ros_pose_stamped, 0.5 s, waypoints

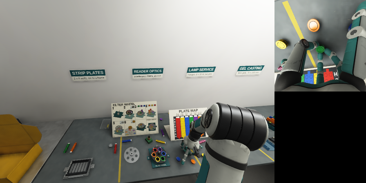R 434 -247 870, 0 0 -100, 91 41 0, 24, tips 0 -20 147, 112 -36 130, 12 17 147, -12 17 147, -111 -36 131. Base. Head -6 27. Camera 33 177 1602, 89 -9 -45, -10 -100 0
pose: {position: {x: 0.4340, y: -0.2473, z: 0.8698}, orientation: {x: 0.541, y: 0.841, z: 0.002, w: 0.000}}
gripper: {position: 0.0244}
thumb: {thumb_x: 0.0000, thumb_y: -0.0197, thumb_z: 0.1468}
index: {index_x: 0.1115, index_y: -0.0365, index_z: 0.1303}
middle: {middle_x: 0.0123, middle_y: 0.0165, middle_z: 0.1466}
ring: {ring_x: -0.0118, ring_y: 0.0166, ring_z: 0.1470}
little: {little_x: -0.1112, little_y: -0.0363, little_z: 0.1307}
base: {forward: 0.0000, left: 0.0000, turn_left: 0.000}
head: {pan: -0.097, tilt: 0.469}

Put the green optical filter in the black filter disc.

pose: {position: {x: 0.4338, y: -0.2472, z: 0.8794}, orientation: {x: 0.541, y: 0.841, z: 0.002, w: 0.000}}
gripper: {position: 0.0068}
thumb: {thumb_x: 0.0000, thumb_y: -0.0022, thumb_z: 0.1361}
index: {index_x: 0.1006, index_y: -0.0327, index_z: 0.1393}
middle: {middle_x: 0.0029, middle_y: 0.0039, middle_z: 0.1380}
ring: {ring_x: -0.0021, ring_y: 0.0023, ring_z: 0.1375}
little: {little_x: -0.1010, little_y: -0.0330, little_z: 0.1392}
base: {forward: -0.0001, left: 0.0001, turn_left: 0.000}
